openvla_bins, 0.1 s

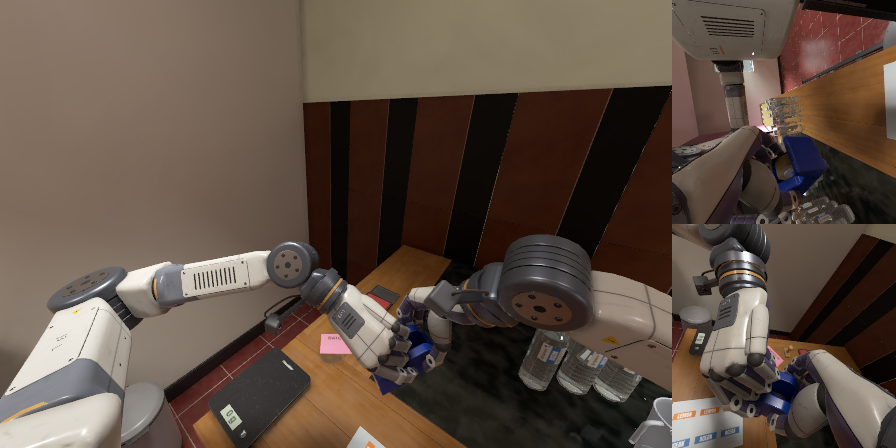R 130 197 399, -15 93 35, -31 -38 87, 46, tips 15 16 124, 21 77 125, 4 78 125, -13 78 122, -28 74 109. L 102 208 393, 73 49 47, -31 -38 87, 30, tips 14 -16 124, 15 -76 125, 6 -45 63, -10 -43 56, -22 -42 51. Base. Camera 680, 0 -92 -39

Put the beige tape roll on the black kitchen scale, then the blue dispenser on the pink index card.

128 128 128 128 128 128 84 128 128 128 128 128 128 128 128 128 128 128 128 128 128 128 128 128 128 128 128 128 38 128 128 128 128 128 128 128 128 128 128 128 128 128 128 128 130 140 133
